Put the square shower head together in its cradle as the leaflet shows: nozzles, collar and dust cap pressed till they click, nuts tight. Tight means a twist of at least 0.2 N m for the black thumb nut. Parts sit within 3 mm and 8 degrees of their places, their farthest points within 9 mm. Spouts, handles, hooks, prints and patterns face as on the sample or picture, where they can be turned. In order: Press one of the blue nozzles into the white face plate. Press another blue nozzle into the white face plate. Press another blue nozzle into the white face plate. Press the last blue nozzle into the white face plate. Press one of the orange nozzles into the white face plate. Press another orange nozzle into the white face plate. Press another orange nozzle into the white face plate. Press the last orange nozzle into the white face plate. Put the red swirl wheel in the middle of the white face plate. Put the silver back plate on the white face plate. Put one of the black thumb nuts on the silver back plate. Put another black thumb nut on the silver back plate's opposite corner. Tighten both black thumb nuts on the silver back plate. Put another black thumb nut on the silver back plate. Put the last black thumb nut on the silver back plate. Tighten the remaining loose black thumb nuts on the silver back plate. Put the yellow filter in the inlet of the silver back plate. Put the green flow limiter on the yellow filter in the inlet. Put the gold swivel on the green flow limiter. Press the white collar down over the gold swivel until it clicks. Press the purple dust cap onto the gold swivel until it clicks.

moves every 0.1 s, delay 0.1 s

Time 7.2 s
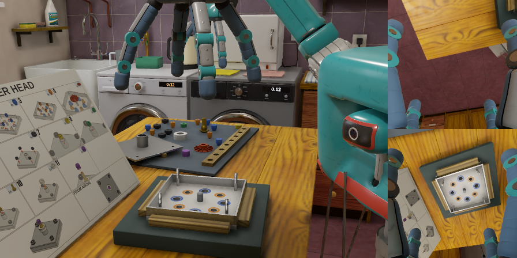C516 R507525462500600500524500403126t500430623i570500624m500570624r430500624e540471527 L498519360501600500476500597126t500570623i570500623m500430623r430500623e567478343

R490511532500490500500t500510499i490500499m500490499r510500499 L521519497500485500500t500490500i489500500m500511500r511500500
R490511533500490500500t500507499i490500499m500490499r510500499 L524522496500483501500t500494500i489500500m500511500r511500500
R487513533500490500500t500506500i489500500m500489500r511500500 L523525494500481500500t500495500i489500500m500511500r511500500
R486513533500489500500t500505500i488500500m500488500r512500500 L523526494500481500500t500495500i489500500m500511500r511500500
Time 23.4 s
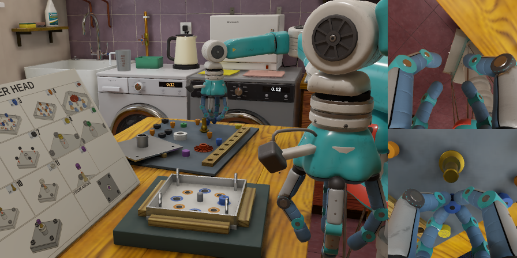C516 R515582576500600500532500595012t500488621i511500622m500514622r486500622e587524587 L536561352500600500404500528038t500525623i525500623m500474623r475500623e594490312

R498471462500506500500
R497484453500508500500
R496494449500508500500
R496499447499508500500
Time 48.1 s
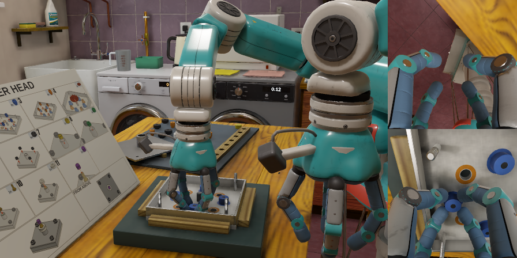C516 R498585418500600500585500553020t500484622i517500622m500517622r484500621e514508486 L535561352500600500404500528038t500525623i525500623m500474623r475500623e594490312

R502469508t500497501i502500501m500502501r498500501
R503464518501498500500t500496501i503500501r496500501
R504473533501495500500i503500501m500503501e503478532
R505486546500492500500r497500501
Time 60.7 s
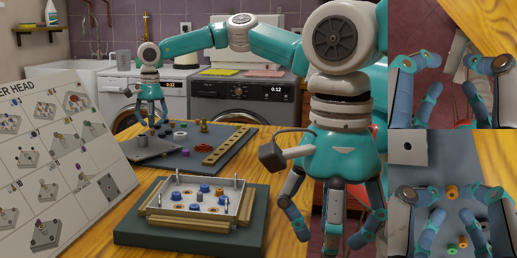C516 R465586564500600500497500600026t500480623i520500623m500520623r480500623e536516568 L536561352500600500404500528038t500525623i525500623m500474623r475500623e594490312

R501507500t500504500i495500500m500496500r505500500
Rt500504500i495500500m500496500r505500500
Rt500504500m500496500r505500500
R500498500t500502499i496500498m500497499r504500499
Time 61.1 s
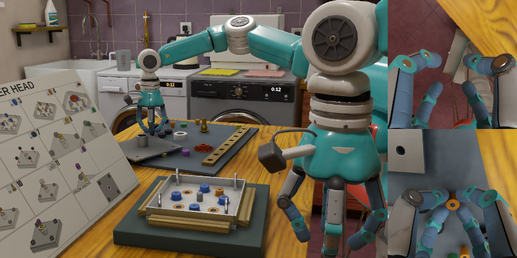C516 R465590563500600500497500600016t500486623i514500623m500515623r485500623e536517568 L536561352500600500404500528038t500525623i525500623m500474623r475500623e594490312

Rt500509495i485500491m500486492r514500492
R501497500t500517489i474500482m500475483r525500482
R501489500t500521486i469500476m500470477r531500476
R501479499t500520486m500471478
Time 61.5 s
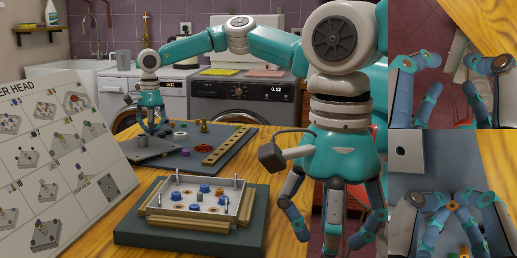C516 R465590563500600500497500600010t500489622i511500622m500512622r488500622e536517568 L535561352500600500404500528038t500525623i525500623m500474623r475500623e594490312

R502466497
R503458492
R507462477
R510472462500502500500e505485498
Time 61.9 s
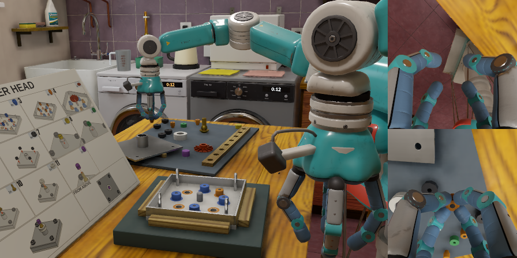C516 R466577562500600500498500600009t500489621i511500622m500512621r488500622e538513569 L536561352500600500404500528038t500525623i525500623m500474623r475500623e594490312

R512485453500503500500
R513494448500503500500
R513498448500503500500
R513499448500504500500
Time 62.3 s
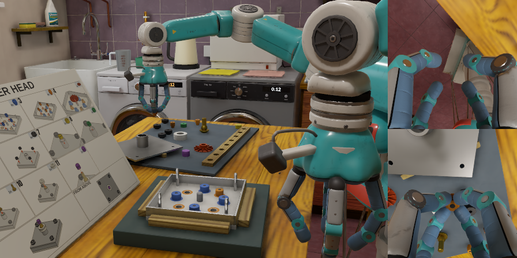C516 R470570542500600500501500600009t500489621i511500622m500512621r488500622e539509568 L536561352500600500404500528038t500525623i525500623m500474623r475500623e594490312

R514499447500504500500
R514499447500503500500e487492484
R513498447500503500500e485491481
R513498447500503500500e483493479
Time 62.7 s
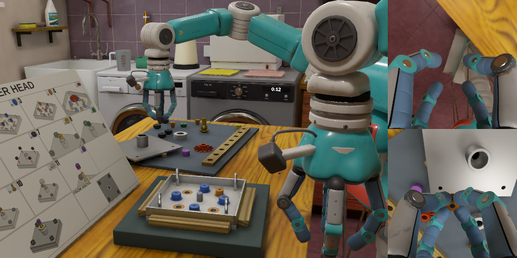C516 R476570520500600500506500600009t500489621i511500622m500512621r488500622e534506563 L536561352500600500404500528038t500525623i525500623m500474623r475500623e594490312

R513499447499503500500e482493476
R513499448499503500500e482492473
R514499448500504500500
R514498447500504500500
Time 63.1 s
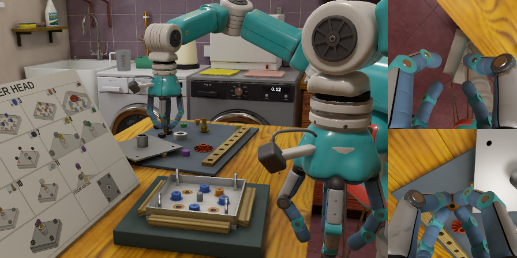C516 R481570497500600500510500599009t500489621i511500622m500512621r488500622e527503552 L536561352500600500404500528038t500525623i525500623m500474623r475500623e594490312

R513499447500503500500
R512499448499503500500
R513498447499503500500e486494459
R513498447500503500500e488493456
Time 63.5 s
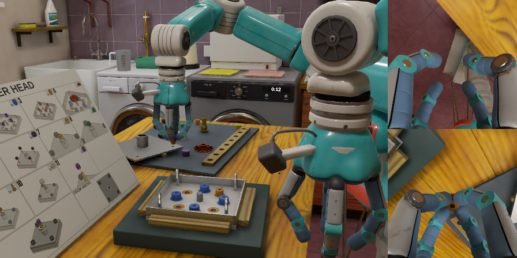C516 R487570474500600500516500599009t500489621i511500622m500512621r488500622e519501538 L536561352500600500404500528038t500525623i525500623m500474623r475500623e594490312

R514498447500503500500
R513500448499503500500
R511506453499503500500
R510513459500503500500
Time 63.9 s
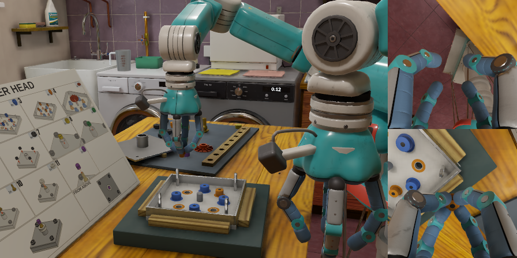C516 R492570451500600500520500598009t500489621i511500622m500512621r488500622e515499518 L536561352500600500404500528038t500525623i525500623m500474623r475500623e594490312

R507517475
R503517490
R501511499
hold
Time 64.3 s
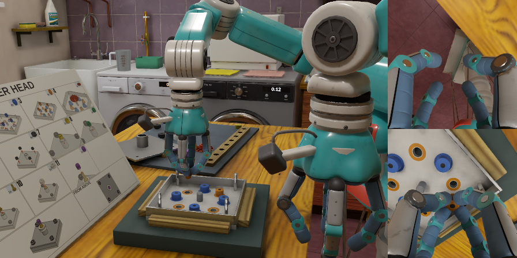C516 R495577439500600500523500597009t500489621i511500622m500512621r488500622e512503507 L536561352500600500404500528038t500525623i525500623m500474623r475500623e594490312

hold
hold
R499505501
R499511501
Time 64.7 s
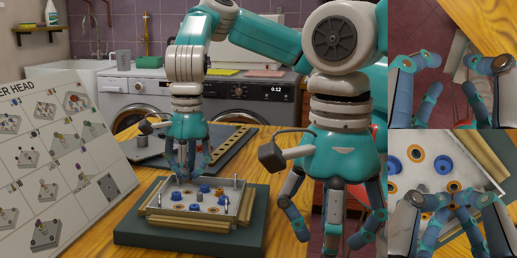C516 R495578439500600500523500597009t500489621i511500622m500512621r488500622e512503507 L536561352500600500404500528038t500525623i525500623m500474623r475500623e594490312

R499513501
R500512501
R501511501e499503498
R502511501500500501500
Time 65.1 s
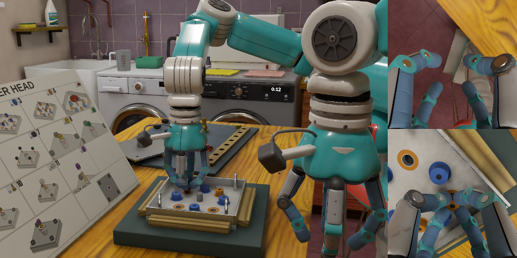C516 R495584439500600500523500597009t500489621i511500622m500512621r488500622e511506507 L536561352500600500404500528038t500525623i525500623m500474623r475500623e594490312

R502514501
R501517502i471500478m500472479
hold
R501512502
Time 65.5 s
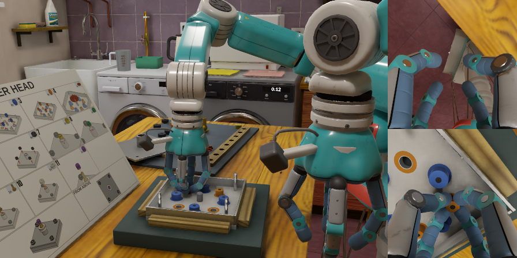C516 R495586439499600499523501597009t500490621i511500621m500512621r489500621e511506506 L536561352500600500404500528038t500525623i525500623m500474623r475500623e594490312

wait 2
R501505501t500510494i483500490m500484491r516500491
R500498500t500501500i499500500m500499500r501500500
R500497500t500499500i501500500m500501500r499500500
Rt500498500i502500500m500502500r498500500
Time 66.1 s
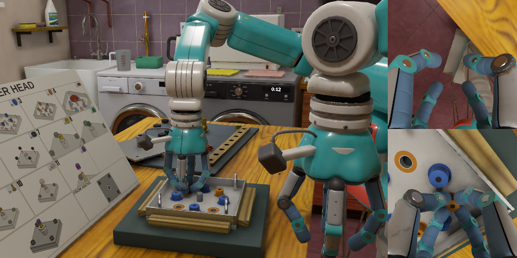C516 R495586439500600500523500597012t500488622i512500622m500513622r487500622e511506506 L535561352500600500404500528038t500525623i525500623m500474623r475500623e594490312

Rt500497499i502500499m500502499r498500499
hold
Rt500497500i503500500m500502500r498500500
Rt500496501i506500501m500504501r496500501
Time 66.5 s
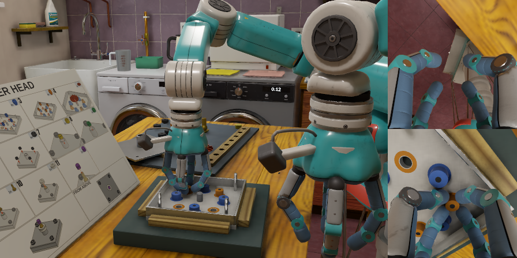C516 R495586439500600500523500597017t500485621i514500622m500515621r485500621e511506506 L535561352500600500404500528038t500525623i525500623m500474623r475500623e594490312

Rt500495501i506500501m500504501r495500501
Rt500496501m500504501
Rt500497501i503500501m500503501r497500501
Rm500502501
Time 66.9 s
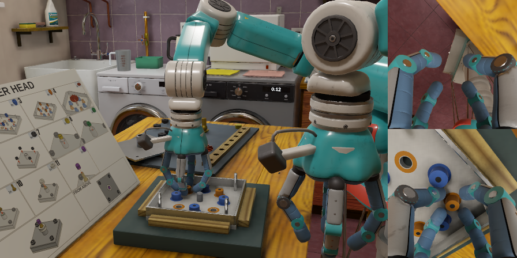C516 R495586439500600500523500597026t500480622i520500623m500520622r480500623e511506506 L535561352500600500404500528038t500525623i525500623m500474623r475500623e594490312

Rt500499501
hold
Rr499500500
R501497500
R501489500t500499500
R501479502r501500500
R500469511t500501500r501500500
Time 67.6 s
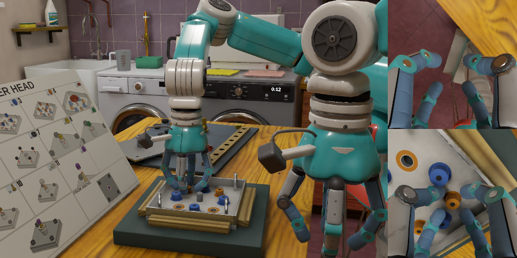C516 R495584439500600500523500597028t500479623i521500623m500521623r479500623e511505506 L535561352500600500404500528038t500525623i525500623m500474623r475500623e594490312

R500464522500501500500t500501500
R498473538
R497489550500502500500e510492545
R495497555e512496548
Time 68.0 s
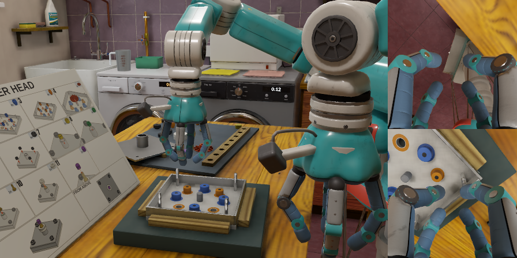C516 R494571448499600500524500597028t500480623i521500623m500521623r480500623e514499517 L536561352500600500404500528038t500525623i525500623m500474623r475500623e594490312

R495499556500502499500e514500548
R496500556500502499500
R496500556500502500500
R495499556501502500500
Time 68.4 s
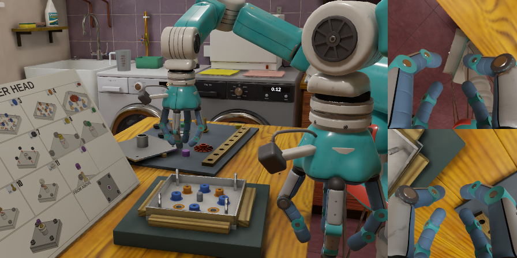C516 R491571472500600499527501596028t500480623i521500623m500521623r480500623e520499538 L536561352500600500404500528038t500525623i525500623m500474623r475500623e594490312

R495499555501502500500
R496500556500502500500
R496500556500502500500e527506535
R495499555500502500500e527505530
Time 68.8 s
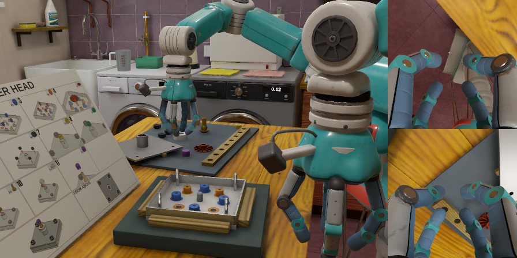C516 R489571497500600500529500596028t500480623i521500623m500521623r480500623e530502556 L535561352500600500404500528038t500525623i525500623m500474623r475500623e594490312

R495499555e526507527
R495499556501502500500
R495499556
R495499555500502500500
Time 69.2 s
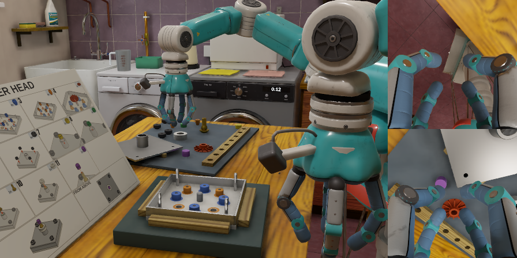C516 R486571521500600500532500595028t500480623i521500623m500521623r480500623e541505568 L536561352500600500404500528038t500525623i525500623m500474623r475500623e594490312

R495499555500502500500
R495500556500502500500
R495499556500502500500
R495499556500502500500
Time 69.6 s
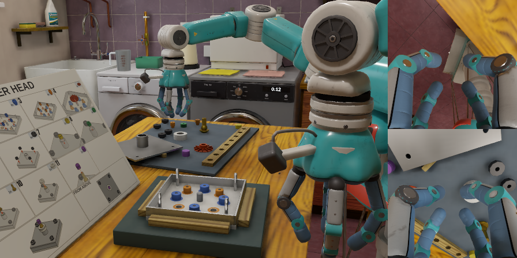C516 R484572545500600500535500594028t500480623i521500623m500521623r480500623e550509575 L536561352500600500404500528038t500525623i525500623m500474623r475500623e594490312

R496499555501502500500
R495500556501502500500
R495502555500502501500
R495511548500502501500e496502499
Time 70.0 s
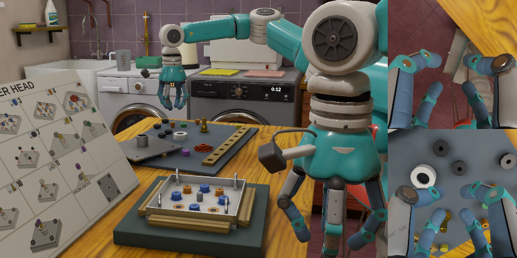C516 R482572569500600500537500593028t500480623i521500623m500521623r480500623e554512578 L536561352500600500404500528038t500525623i525500623m500474623r475500623e594490312

R496521539
R497524522
R500522509
R501512502
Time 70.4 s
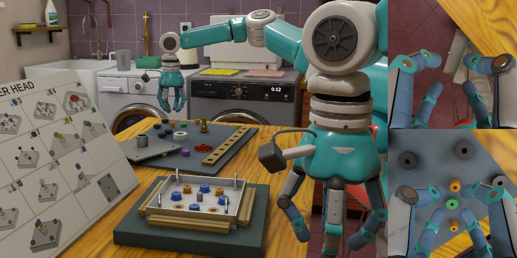C516 R480580586500600500539500592028t500480623i521500623m500521623r480500623e552513577 L535561352500600500404500528038t500525623i525500623m500474623r475500623e594490312

R501503500500501500500
hold
hold
R501506500
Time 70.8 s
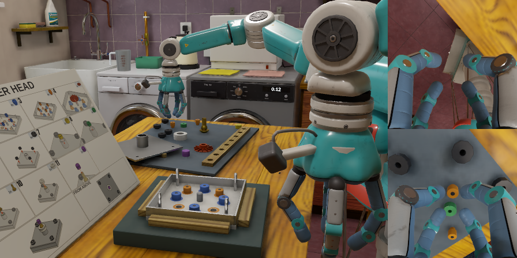C516 R480583586500600500540500592028t500480623i521500623m500521623r480500623e551514577 L536561352500600500404500528038t500525623i525500623m500474623r475500623e594490312

R502513500t500504500i496500500m500496500r504500500
R502515501t500505500i495500500r505500500
R501513501t500505500i495500500m500495500
R500507500t500505500i494500500m500495500r505500500
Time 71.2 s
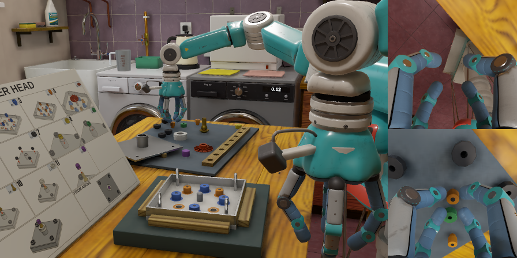C516 R480588587500600500540500592023t500483623i519500623m500519623r482500623e550515577 L536561352500600500404500528038t500525623i525500623m500474623r475500623e594490312

Rt500504500i495500500m500495500r505500500
Rt500501500i498500500m500499500r501500500
Rt500507496i489500494m500489494r511500494
Rt500516490i477500485m500477485r523500485
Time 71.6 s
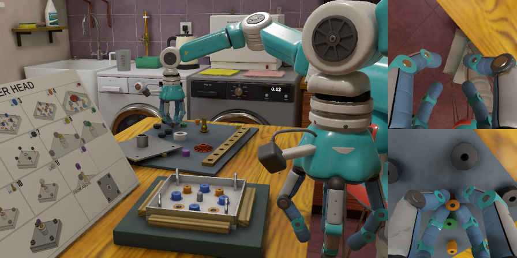C516 R480590587500600500540500592014t500487623i514500624m500515623r486500623e550515577 L536561352500600500404500528038t500525623i525500623m500474623r475500623e594490312

R501497500t500522484i469500475m500469476r531500475
R501489500t500521486i470500477m500470478r530500477
R501479499
R501466497r529500478
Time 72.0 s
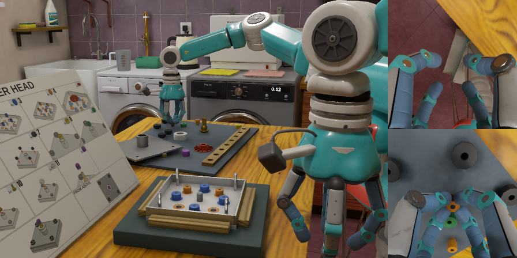C516 R480588587500600500540500592009t500490621i511500622m500512622r488500621e550515577 L536561352500600500404500528038t500525623i525500623m500474623r475500623e594490312

R502458492m500470478
R503462476500499500500
R504471461500498500500t500514491i478500485m500477485r523500485
R504484451t500513493i479500487m500478487r521500487
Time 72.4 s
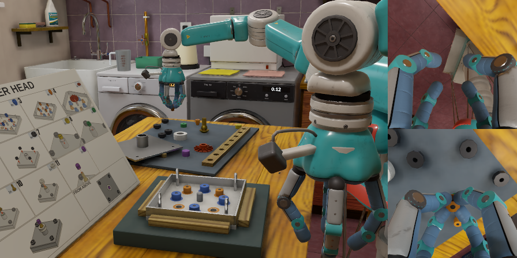C516 R481574582500600500539500592009t500490621i511500622m500512622r488500621e554512578 L536561352500600500404500528038t500525623i525500623m500474623r475500623e594490312

R503494447500498500500t500513492m500478486
R504499445e493492494
R504499445500498500500e490493493
R504498445500498500500e487493491
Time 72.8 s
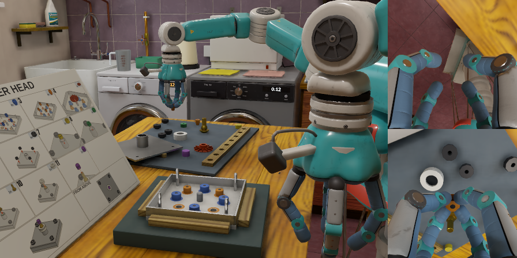C516 R482570560500600500537500593010t500489622i511500622m500512622r488500622e553510577 L536561352500600500404500528038t500525623i525500623m500474623r475500623e594490312

R505500447
R504498446500499500500
R504498446500498500500
R504499446499498500500
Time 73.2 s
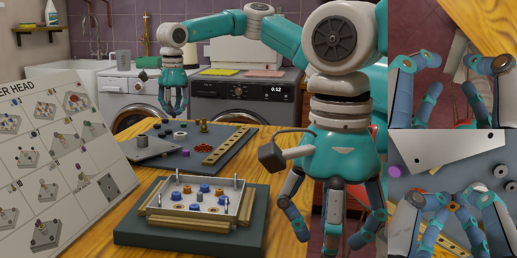C516 R484570536500600501535499594010t500489622i511500622m500512622r488500622e547507572 L536561352500600500404500528038t500525623i525500623m500474623r475500623e594490312

R504499446499498500500
R504499447500498500500e475490475
R504498446e474489471
R504498445500499500500e474492469
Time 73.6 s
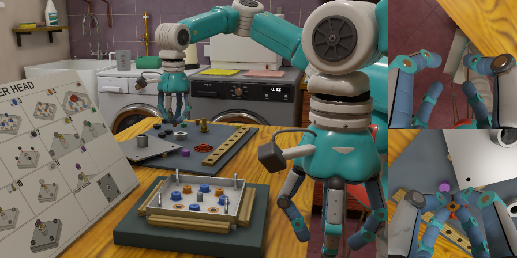C516 R485570512500600500532500595010t500489622i511500622m500512622r488500622e536504563 L536561352500600500404500528038t500525623i525500623m500474623r475500623e594490312

R504499446499498500500e475493466
R504498446499498500500
R504498446500498500500
R504499446
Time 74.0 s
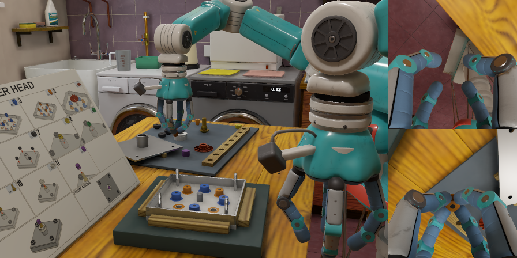C516 R487570488500600500530500596010t500489622i511500622m500512622r488500622e526500549 L535561352500600500404500528038t500525623i525500623m500474623r475500623e594490312

R504499447500498500500
R504498447e485496456
R504498446499498500500
R504498446
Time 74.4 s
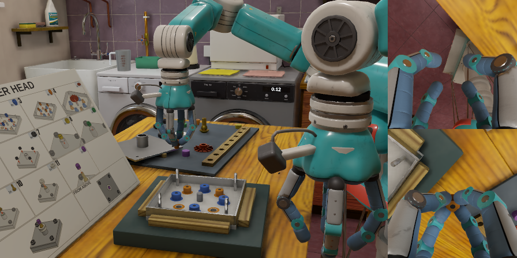C516 R489570465500600501527499596010t500489622i511500622m500512622r488500622e517499530 L535561352500600500404500528038t500525623i525500623m500474623r475500623e594490312

R503499446500498501500
R503499445500498501500
R504499447
R504506452499499500500
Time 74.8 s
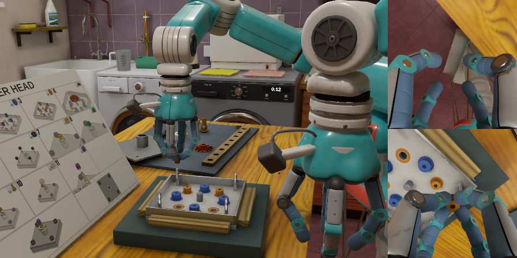C516 R490570441500600501524499597010t500489622i511500622m500512622r488500622e513500508 L535561352500600500404500528038t500525623i525500623m500474623r475500623e594490312

R503513459
R502518474500499500500e501511473
R501518490
R501511499
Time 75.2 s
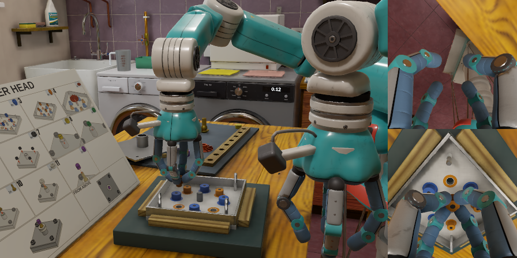C516 R491575424500600500523499597010t500489622i511500622m500512622r488500622e513506492 L535561352500600500404500528038t500525623i525500623m500474623r475500623e594490312

hold
hold
hold
R500505500
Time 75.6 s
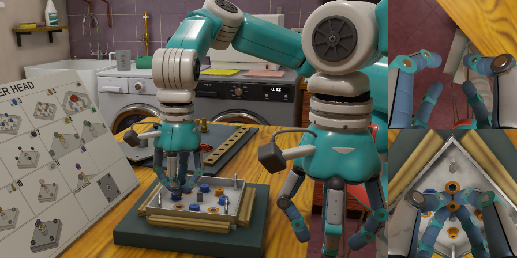C516 R491579424500600500523500597010t500489622i511500622m500512622r488500622e513507491 L536561352500600500404500528038t500525623i525500623m500474623r475500623e594490312

R500511500
R500513500
R501512500
R501512500
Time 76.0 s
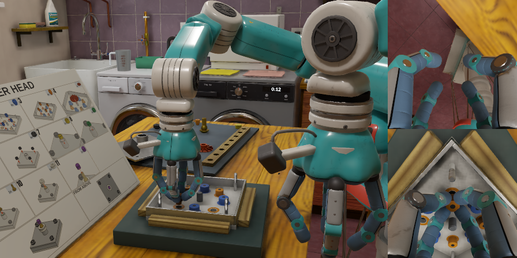C516 R491583424500600500523500597010t500489622i511500622m500512622r488500622e512509491 L535561352500600500404500528038t500525623i525500623m500474623r475500623e594490312

R501511501
R501514501t500516490i476501484m500475483r524501484
R501517501t500518488i474501481m500472480r527501481
R501516502t500520486i471500477m500470478r529500478
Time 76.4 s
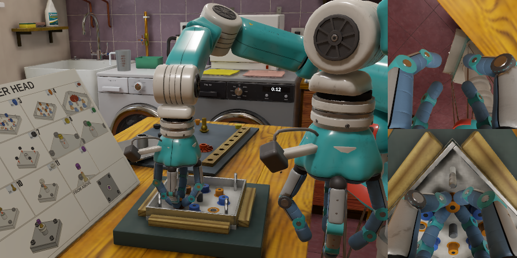C516 R491586423499600500523500597009t500490621i511500622m500512621r488500621e512511490 L536561352500600500404500528038t500525623i525500623m500474623r475500623e594490312

hold
hold
R501504501t500515491i477500485m500476485r523500485
R501497500t500505497i491500496m500491496r509500496
R501497500t500499500i501500500m500501500r499500500
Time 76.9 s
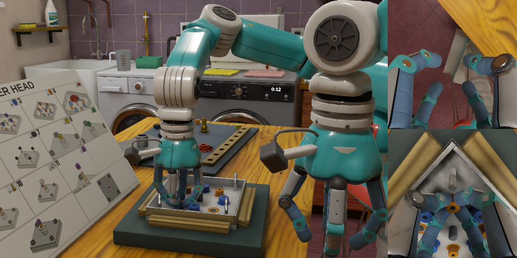C516 R491586423500600500523500597009t500490621i511500621m500512621r488500621e512511490 L536561352500600500404500528038t500525623i525500623m500474623r475500623e594490312

R501497500t500498500i502500500m500502500r498500500
Rt500497499i503500499m500503499r498500499
Rt500498499r498500499
hold
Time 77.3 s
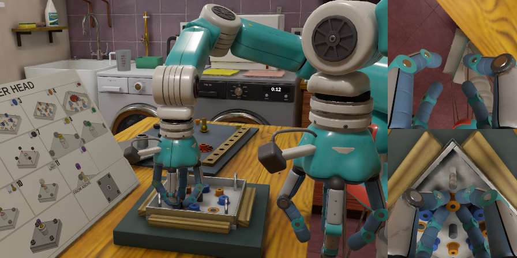C516 R491586423500600500523500597015t500487621i514500622m500515622r486500622e512511490 L536561352500600500404500528038t500525623i525500623m500474623r475500623e594490312

R501497500i502500500r499500500
R501489500t500497501i503500501m500501501r498500501
R501479502t500495502i505500502m500503502r496500502
R501468511t500495502m500504502r495500502
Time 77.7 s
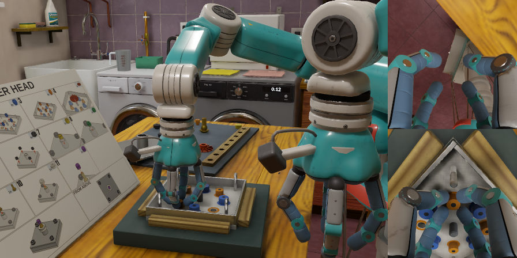C516 R491584423500600500523500597018t500485621i516500621m500517621r484500621e512510490 L535561352500600500404500528038t500525623i525500623m500474623r475500623e594490312

R503463522t500496501m500503501
R503472538i502500500
R504489550
R504497557500500500500i501500500e504489553
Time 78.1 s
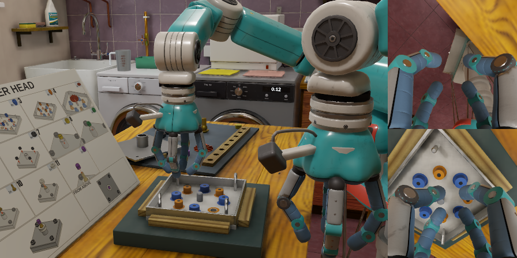C516 R492571432500600500523500597027t500480623i520500623m500520623r480500623e513502501 L536561352500600500404500528038t500525623i525500623m500474623r475500623e594490312

R505499557e508491553
R505499556e510495552
R505500557e513498552
R504500556e516500550
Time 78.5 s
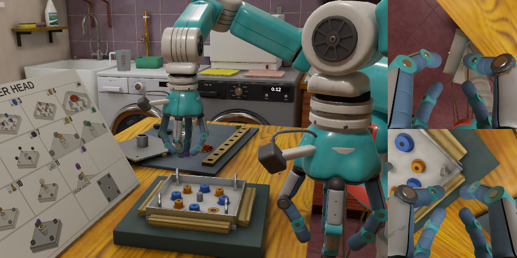C516 R493571457500600500523500597027t500480623i520500623m500520623r480500623e516498524 L536561352500600500404500528038t500525623i525500623m500474623r475500623e594490312

R505500556e520502549
R505499556
R504499556
R504499557
